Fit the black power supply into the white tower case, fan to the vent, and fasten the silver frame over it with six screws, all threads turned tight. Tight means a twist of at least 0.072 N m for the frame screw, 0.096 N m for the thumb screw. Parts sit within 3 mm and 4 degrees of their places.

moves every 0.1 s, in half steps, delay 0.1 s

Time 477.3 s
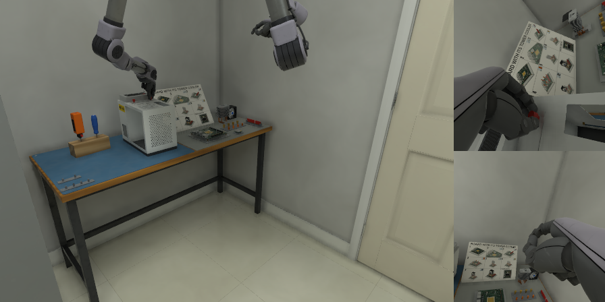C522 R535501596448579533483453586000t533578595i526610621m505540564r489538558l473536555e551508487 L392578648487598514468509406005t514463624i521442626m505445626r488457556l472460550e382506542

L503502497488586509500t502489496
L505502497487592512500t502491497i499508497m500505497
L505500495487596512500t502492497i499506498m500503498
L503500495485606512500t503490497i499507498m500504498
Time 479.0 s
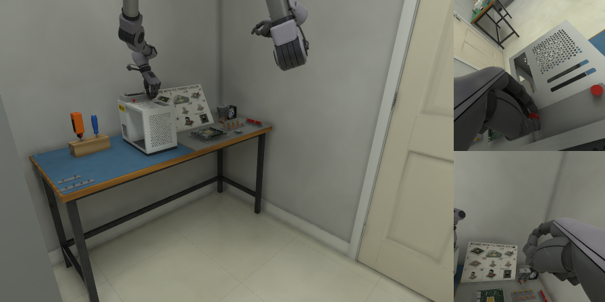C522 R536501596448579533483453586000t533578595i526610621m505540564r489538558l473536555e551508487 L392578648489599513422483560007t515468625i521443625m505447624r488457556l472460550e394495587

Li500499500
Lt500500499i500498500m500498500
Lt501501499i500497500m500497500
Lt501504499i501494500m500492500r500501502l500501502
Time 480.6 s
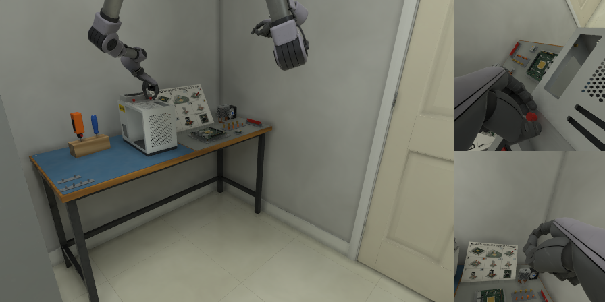C522 R536501596448579532482453587000t533578595i526610621m505540564r489538558l473536555e551508487 L392578647488599512423498436019t515470625i522436625m505437625r489460566l473463559e374501553

L502498501513408488500
L502500501513412488500
L504500501513416488500
L504500501511416489500
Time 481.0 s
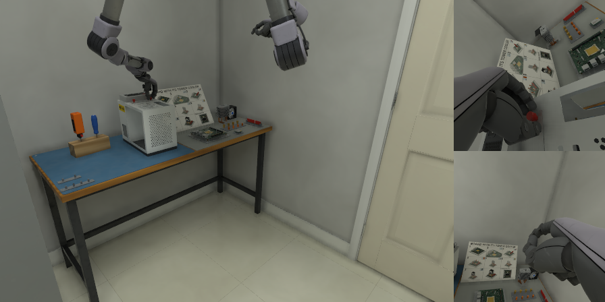C522 R536501596448579533482453587000t533578595i526610621m505540564r489538558l473536555e551508487 L392578647489599512476509403019t515470625i522436625m505437625r489460566l473463559e383507542

L505500503512412491500
L503500503513404488500
L501500502513396488500
L499498504513388486500
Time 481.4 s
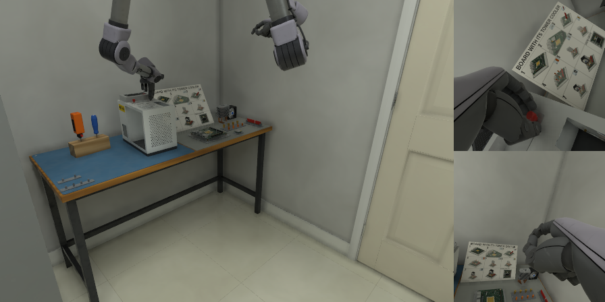C522 R535501596448579533483453587000t533578595i526610621m505540564r489538558l473536555e551508487 L393578647489599512542516411019t515470625i522436625m505437625r489460566l473463559e397511542

L502498506513386486500m500499500
L501498504513384486500
L501498502513384488500
L499498502513384486500
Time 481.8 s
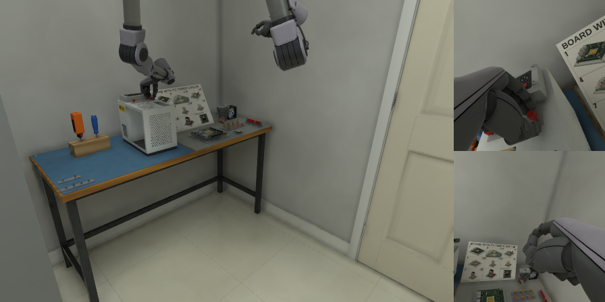C522 R536501596448579533483453587000t533578595i526610621m505540564r489538558l473536555e551508487 L393578648490599514591515462019t515470625i522436625m505436625r489460566l473463559e411512556

L498498501511384487500
L498498501510384485500
L501498502510388485500
L500498500509400487500
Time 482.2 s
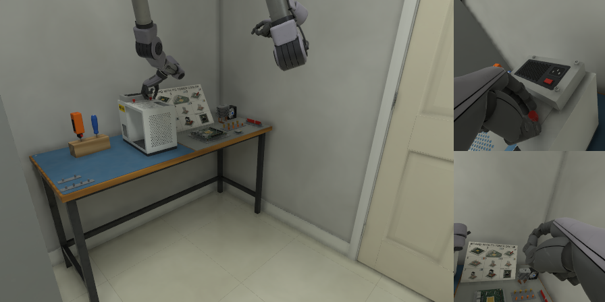C522 R536501596448579533483453586000t533578595i526610621m505540564r489538558l473536555e551508487 L392578648489598515591504542019t515470625i522436625m505436625r489460566l473463559e419505577

L499498498506416490500
L499498498502450493500
L500498500501480496500
hold
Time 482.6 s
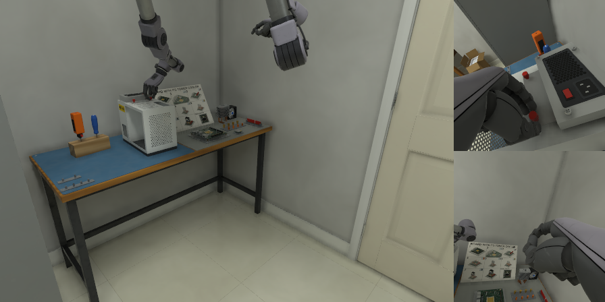C522 R535501596448579533483453586000t533578595i526610621m505540564r489538558l473536555e551508487 L392578648488598514560496580019t515470625i522436625m505436625r489460566l473463559e419498588

hold
Lt500498500i500502500m500502500
Lt500494500i500505500m500505500
hold
Lt500495500i500505500m500505500
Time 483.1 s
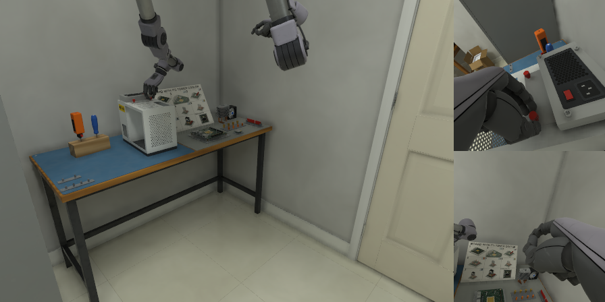C522 R536501596448579533483453587000t533578595i526610621m505540564r489538558l473536555e551508487 L392578648489598513560496580013t515467625i522439625m505439625r489460566l473463559e419498588

Lt500499500i499505500m500505500
Li500501500m500505500
Lt500500499i500500499m500505500
Lm500505500
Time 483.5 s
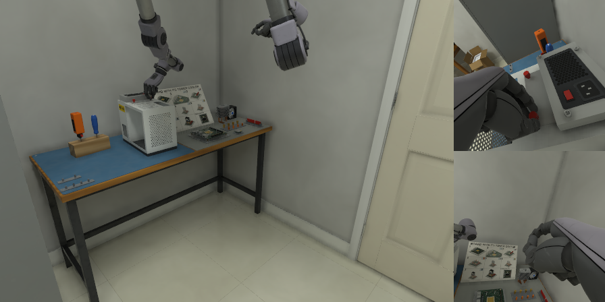C522 R535501596448579533482453586000t533578595i526610621m505540564r489538558l473536555e551508487 L392578648489598513560496580008t515466625i521441626m505445625r489460566l473463559e419498588

Lt501493499i499506499m500501499
Lt501488497i499509498m500502498r500500497l500500498
L500500500498504501500
L500500500495532505500m500503498r500500497l500500497
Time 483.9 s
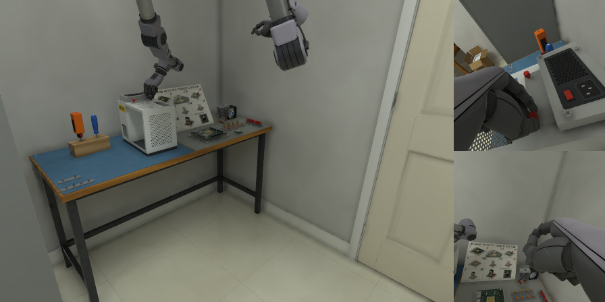C522 R536501596448579533483453586000t533578595i526610621m505540564r489538558l473536555e551508487 L392578648489599513561497579005t515465624i521442626m505447625r489460563l473463557e419498588

L500500500494562508500r500500497
L502500499491590513500l500500498
L502500499490606515500t502489497i499509497r500500497l500500498
L502500499488614516500t502488496i499510497m500504498r500499497l500500498
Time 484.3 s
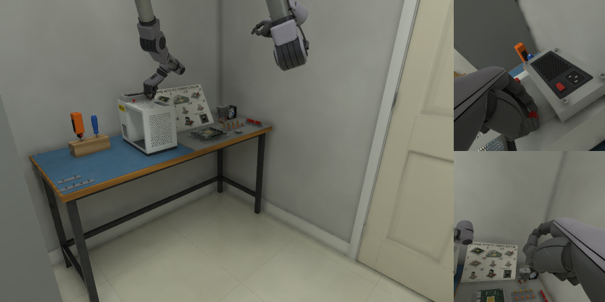C522 R536501596448579532482453587000t533578595i526610621m505540564r489538558l473536555e551508487 L392578648489599513594507533005t515464624i521441626m505446625r489460560l473463555e418507573

L502500499488614516500t502488496i499511496m500505498l500499498
L502500501488614516500r500499498l500499498
L502500501490614515500i499512496r500499498l500499498
L502500501489616513500
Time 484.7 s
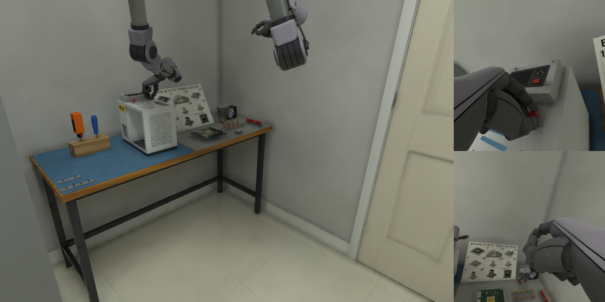C522 R535501596448579532482453587000t533578595i526610621m505540564r489538558l473536555e551508487 L392578648488599512591516463004t515463624i521441626m505446625r488459558l473462553e409512552

L504500499489616513500
L504500499489614513500t501491497r500499499l500499499
L506500500489608513500m500504497
L506500500489598513500t501490497m500505497l500499499
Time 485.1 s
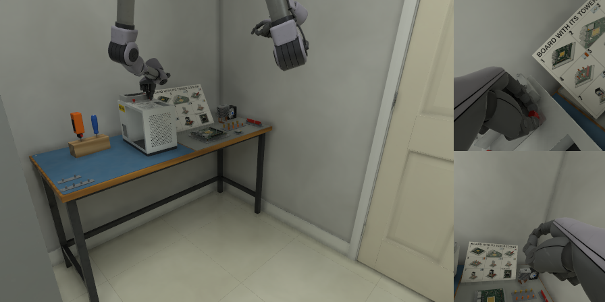C522 R535501596448579532482453587000t533578595i526610621m505540564r489538558l473536555e551508487 L392578648488598513533516407004t515463624i521441626m505446625r488458556l472461551e393510541

L506500498490590511500m500506497l500499500
L504500499490586509500t502489497
L503502497490584509500t503489497
L505502497488584509500
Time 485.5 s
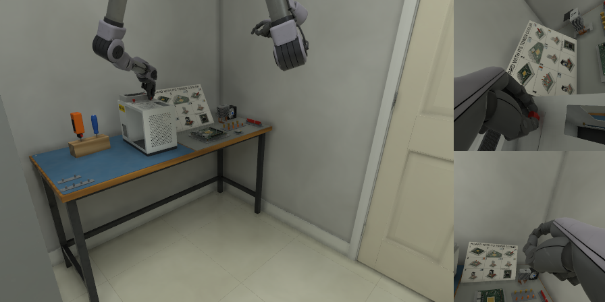C522 R535501596448579533483453586000t533578595i526610621m505540564r489538558l473536555e551508487 L392578648488598514462508408005t514464624i521442626m505446626r488457556l472460551e381506543

L505502497487588512500
L505502495487594512500
L505502495485600512500
L503502495483608513500t503486496i499509497
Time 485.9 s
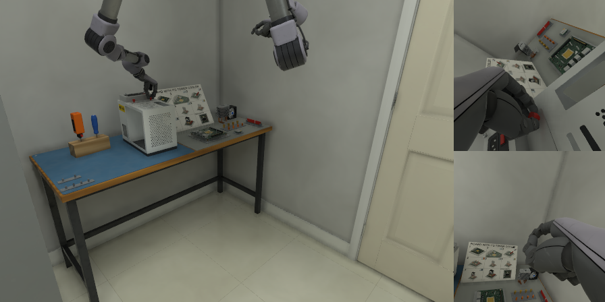C522 R535501596448579533483453586000t533578595i526610621m505540564r489538558l473536555e551508487 L392578648487598514418498443005t514465625i521443626m505446625r488457556l472460551e374500556

L503502495483612513500
L500502494483616515500
L500500494485610514500
L501500496485600514500
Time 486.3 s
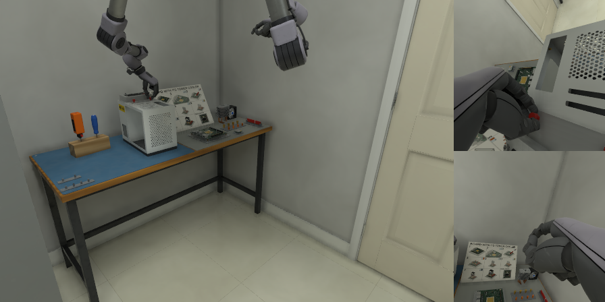C522 R536501596448579533483453586000t533578595i526610621m505540564r489538558l473536555e551508487 L392578648489598515405485527005t514466625i521444626m505448625r488457556l472460551e385497577

L499500496489578511500i499507497m500503498
L499500496492542508500
L499500496
L499500496499502502500
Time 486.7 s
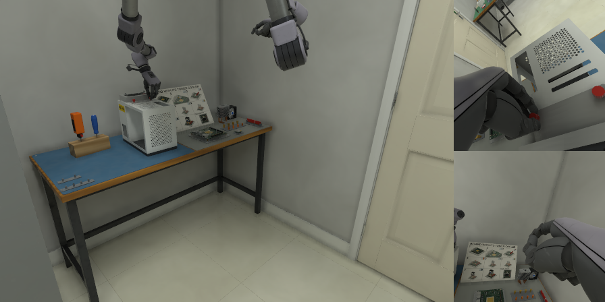C522 R536501596448579533483453586000t533578595i526610621m505540564r489538558l473536555e551508487 L392578648489598514422483560005t515467625i521444625m505448624r488457556l472460551e394495587

hold
Lt503484494m500502499
Lt502489497i500504499m500501500
Lt500497500i500501500m500501500
L499500496t500501500i500499500m500499500
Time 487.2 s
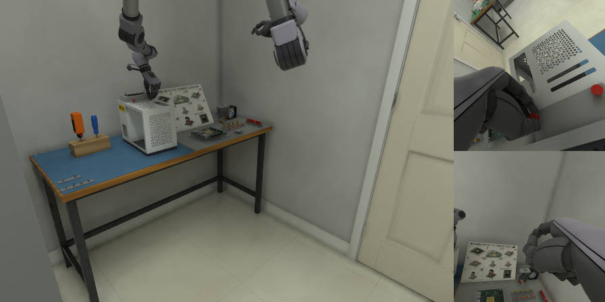C522 R536501596448579533483453586000t533578595i526610621m505540564r489538558l473536555e551508487 L392578648489598514422483560006t515467626i521444626m505448624r488457556l472460551e394495587

hold
Li500499500m500498500
Lt500500499i500498500m500498500
Lt501502500i500496500m500496500
Lt501504499i501493500m500490500r500501504l500501503
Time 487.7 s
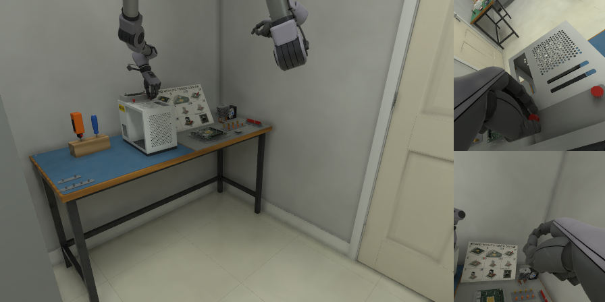C522 R536501596448579533482453586000t533578595i526610621m505540564r489538558l473536555e551508487 L392578647489598513422483560011t514470625i521442625m505445624r488457556l472460551e394495587

Lt501503499r500502506l500501504
Lt500500499m500494501r500503507l500501504
Lt500498500i500499500r500501505l500501504
Lr500500504l500501504
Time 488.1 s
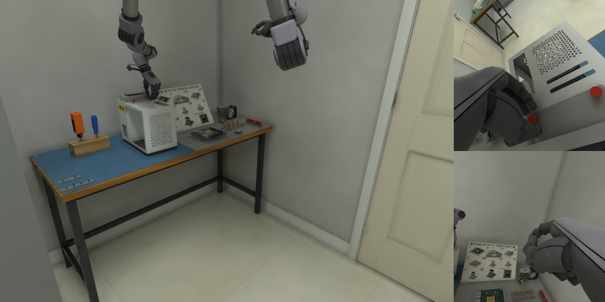C522 R536501596448579533483453586000t533578595i526610621m505540564r489538558l473536555e551508487 L392578647489598513422483560021t515472624i522436625m505436625r489460562l473461555e394495587

L500500500499490498500l500501503
L500502500505462495500r500500502l500501502
L500502500508430492500
L499502496511406487500
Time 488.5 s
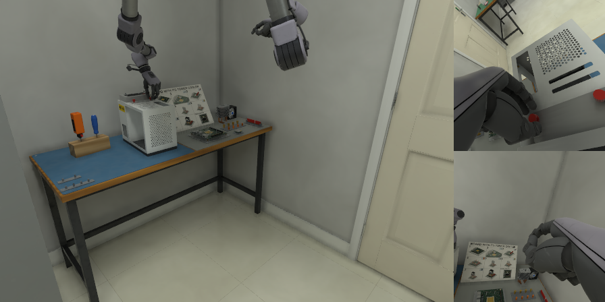C522 R536501596448579533482453586000t533578595i526610621m505540564r489538558l473536555e551508487 L392578648488598513409484537020t515471625i522436625m505436625r489460566l473462559e388497580

L501500498512394484500
L501500498514386484500
L504500499514386484500
L502500499516390483500
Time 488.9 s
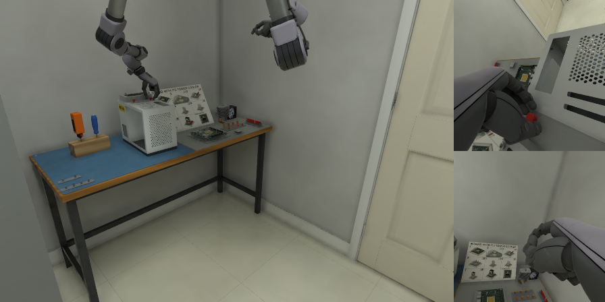C522 R536501596448579532482453587000t533578595i526610621m505540564r489538558l473536555e551508487 L392578647487598512405491472020t515471625i522436625m505436625r489460566l473463559e375499560

L502500499514396484500
L502498501513406486500
L504498501513410488500
L504500501514414490500
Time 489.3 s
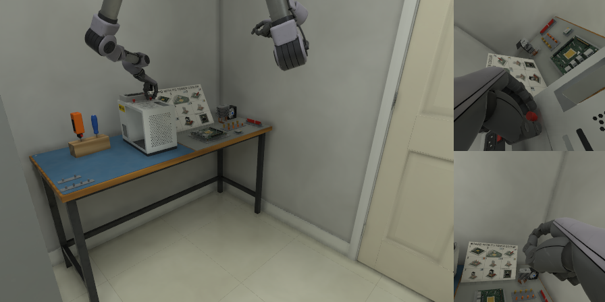C522 R536501596448579533482453587000t533578595i526610621m505540564r489538558l473536555e551508487 L392578647489599511454505411020t515471625i522436625m505436625r489460566l473463559e379504545

L504500501514416490500
L504500501511414489500
L502500501511410489500
L501500504513402488500
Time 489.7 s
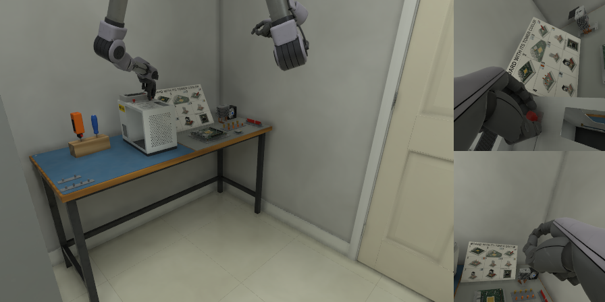C522 R536501596448579533482453587000t533578595i526610621m505540564r489538558l473536555e551508487 L393578647489599512505512401020t515471625i522436625m505436625r489460566l473463559e391510541

L503500503513394488500
L501498504513386488500
L499498504513384486500
L499498502515384486500
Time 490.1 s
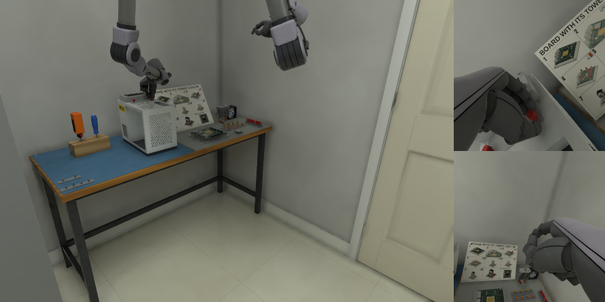C522 R536501596448579533483453587000t533578595i526610621m505540564r489538558l473536555e551508487 L393578648489599513573517433019t515471625i522436625m505436625r489460566l473463559e406513549

L501498502513384486500
L501498502511384487500
L501498502510384485500
L500500500510384485500
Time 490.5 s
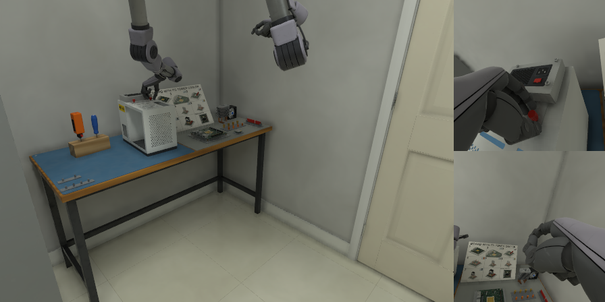C522 R536501596448579533483453586000t533578595i526610621m505540564r489538558l473536555e551508487 L392578648489598514598508518019t515471625i522436625m505436625r489460566l473463559e417509568

L500498500510388485500
L498496501507404488500
L498498499504430491500
L500498500503462495500
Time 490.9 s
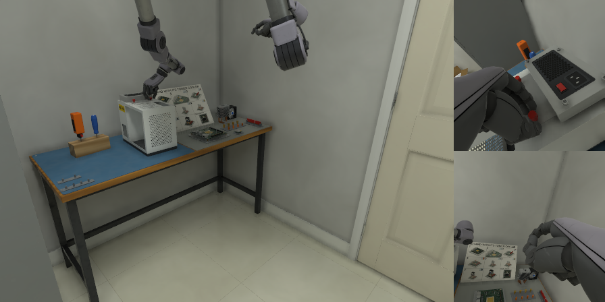C522 R535501596448579533483453586000t533578595i526610621m505540564r489538558l473536555e551508487 L392578648488598514565497576019t515471625i522436625m505436625r489460566l473463559e419499587

hold
L501500498
hold
hold
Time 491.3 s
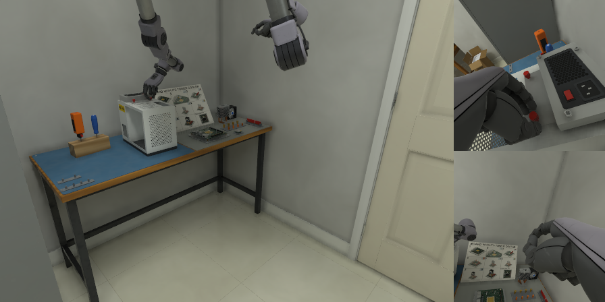C522 R536501596448579533483453587000t533578595i526610621m505540564r489538558l473536555e551508487 L392578648488598513561496579019t515471625i522436625m505436625r489460566l473463559e419498588

Lt500496500i500503500m500503500
Lt500494500i500505500m500505500
Lt500494500m500505500
Lt500494500i500505500m500505500
Lt500499500i499505500m500505500
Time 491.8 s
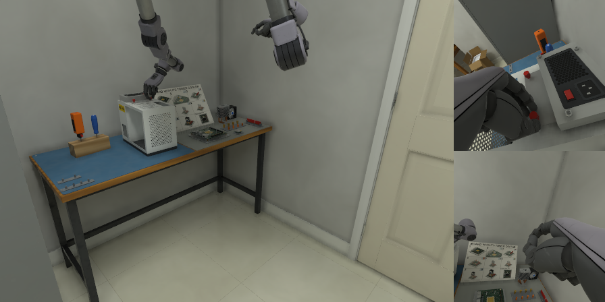C522 R536501596448579533482453586000t533578595i526610621m505540564r489538558l473536555e551508487 L392578648488598513561496579010t515466625i522440626m505442625r489460566l473463559e419498588

Lt500500499i500501500m500505500
Li500500499m500505500
Lt500495499i500504499m500501500
Lt501490498i499506499m500501499r500500499l500500499
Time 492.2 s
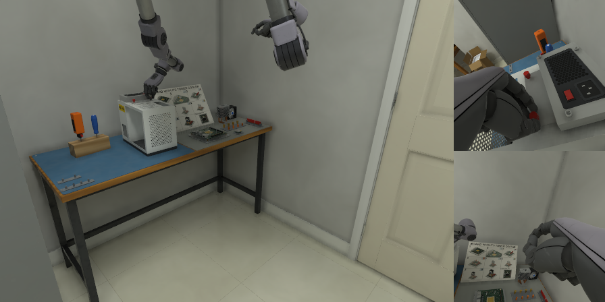C522 R536501596448579533482453586000t533578595i526610621m505540564r489538558l473536555e551508487 L392578648488598513561496579008t515467625i522441626m505447626r489460566l473463559e419498588

Lt501487497i499508498m500502498r500500497l500500497
L500500500499514502500m500503498
L500502500493544506500i499508497m500503498r500500497l500500498
L500502500490576511500r500500497l500500498
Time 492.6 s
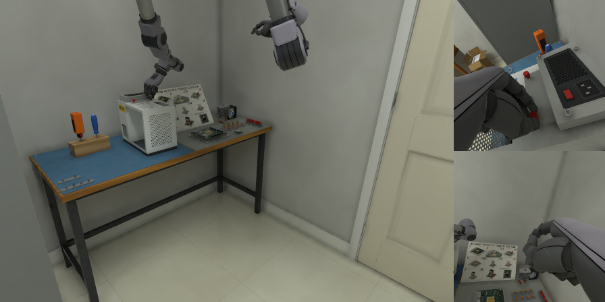C522 R536501596448579533482453586000t533578595i526610621m505540564r489538558l473536555e551508487 L392578648488598513570499571005t515464625i521441626m505447625r489460563l473463556e419500585

L500502500489598513500i499509497l500500498
L502500499489608513500t502488496m500504498r500500497l500500498
L502500499488616516500t502487496i499511497l500499498
L502500499488616516500m500505498r500499497l500499498
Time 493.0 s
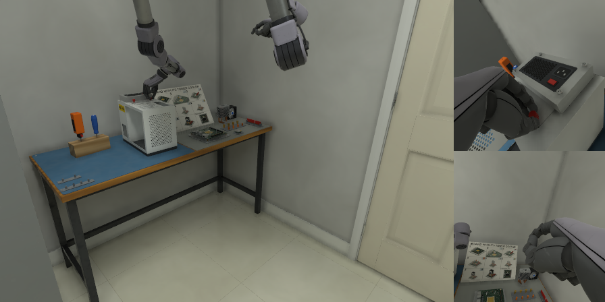C522 R535501596448579532482453587000t533578595i526610621m505540564r489538558l473536555e551508487 L392578648489599512599511505004t515463624i522441626m505447625r489460559l473462554e416510565

L502500501488616516500i499512496l500499498
L502500501490616515500r500499498
L504500501490614515500i499513495m500505497r500499498l500499499
L504500499489616513500
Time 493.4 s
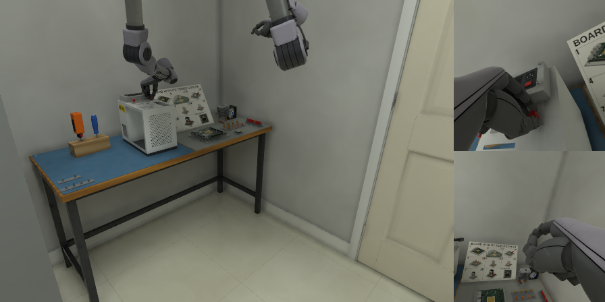C522 R535501596448579532482453587000t533578595i526610621m505540564r489538558l473536555e551508487 L392578648488599512576517438004t515462624i522440627m505446625r488459557l473461552e404513547

L504502499489612513500
L506500498489608513500
L506500498490596511500
L506500498490588509500
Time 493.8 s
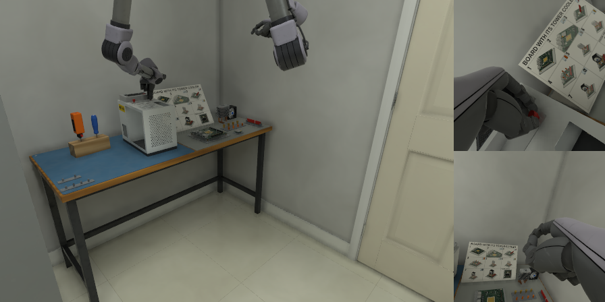C522 R535501596448579533483453586000t533578595i526610621m505540564r489538558l473536555e551508487 L392578648487598513509514401004t514462624i521441626m505445625r488458556l472461552e389509541

L506502498490584509500
L506502498488584509500
L505502497488584509500
L505502497486592510500
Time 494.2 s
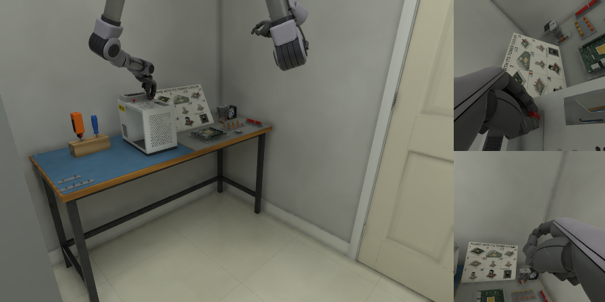C522 R535501596448579533483453586000t533578595i526610621m505540564r489538558l473536555e551508487 L392578648487598514450505414004t514463625i521442626m505446625r488458556l472461552e377504547

L505502495487596512500t503487496i499510497m500506497r500499500l500499499
L505500495487602512500
L505502495485608512500
L503502495483614515500
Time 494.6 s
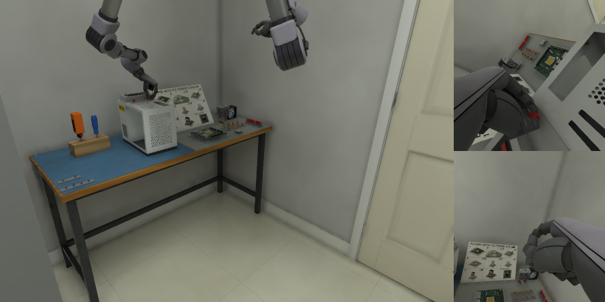C522 R535501596448579533483453586000t533578595i526610621m505540564r489538558l473536555e551508487 L392578648488598515406493466005t514465625i521443626m505447625r488457556l472460551e375499563

L502500493483614515500t504485495m500504498
L500500494485606514500
L500500494485594514500
L500500494489564511500
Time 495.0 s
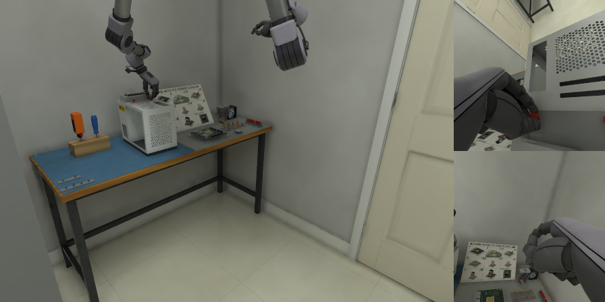C522 R536501596448579533483453586000t533578595i526610621m505540564r489538558l473536555e551508487 L392578648489598515410484541005t515466625i521444626m505448624r488457556l472460551e390496583

L501500496493530506500
Lt501483494i499507497m500501499
hold
Li499506498
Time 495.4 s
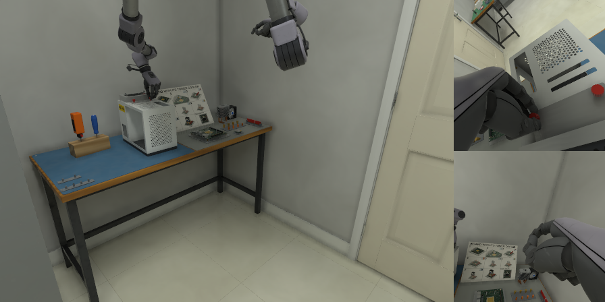C522 R535501596448579533483453586000t533578595i526610621m505540564r489538558l473536555e551508487 L392578648489598514422483560005t515467625i521444625m505448624r488457556l472460551e394495587

Lt501492498i500503499m500501500
Lt501500500i500500501m500501500
Lt501501500i500499500m500499500
L499500496
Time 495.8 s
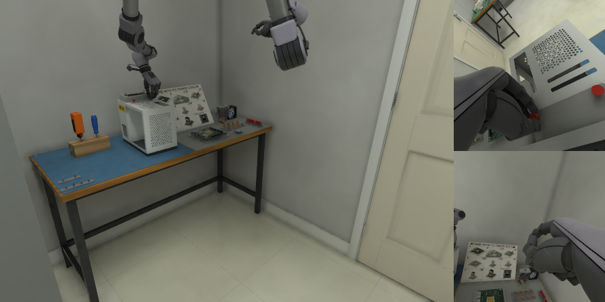C522 R536501596448579533482453586000t533578595i526610621m505540564r489538558l473536555e551508487 L393578648489599514421483560009t515469626i521443626m505448624r488457556l472460551e394495587

Lt500500499i500499500m500498500
Li500498500m500498500
Lt500503500i501495500m500493501r500500501l500500501
Lt500504500i501493500m500489501r500501505l500501504
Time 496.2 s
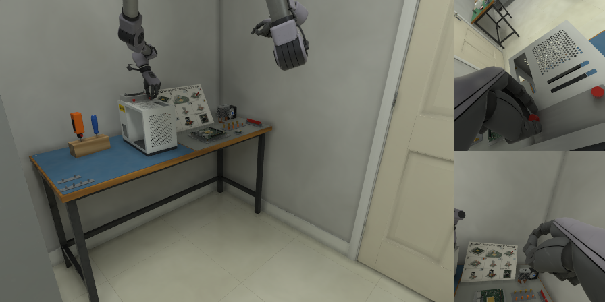C522 R536501596448579533482453586000t533578595i526610621m505540564r489538558l473536555e551508487 L392578647489598513421483560013t515471625i521441626m505445624r488457556l472460551e394495587

Lt500502499l501503505
Lt500499499m500496500r500501505l501502506
Lm500499500r500501505
Lt500498500i500500499l500500503
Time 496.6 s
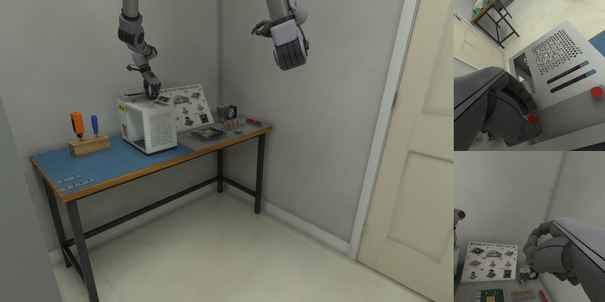C522 R536501596448579533483453586000t533578595i526610621m505540564r489538558l473536555e551508487 L392578647489598513421483559020t515471624i522435626m505436625r489459563l473462558e394495587

L500500500501480498500r500501503l500500502
L500502500507450494500r500501502
L497502497510420489500
L499502498513400486500
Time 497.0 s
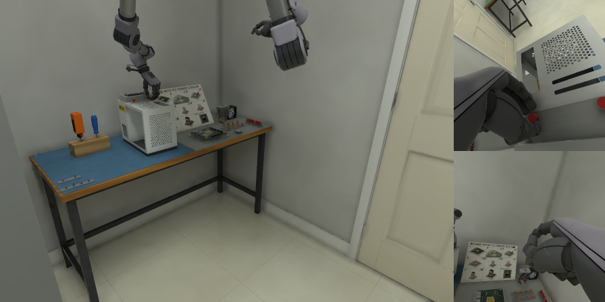C522 R536501596448579533482453586000t533578595i526610621m505540564r489538558l473536555e551508487 L392578647488598513407484532019t515470624i522436625m505436625r489460566l473462559e387497579

L501500498512388484500
L503500497514386482500
L502500499516388481500
L502500499514394484500
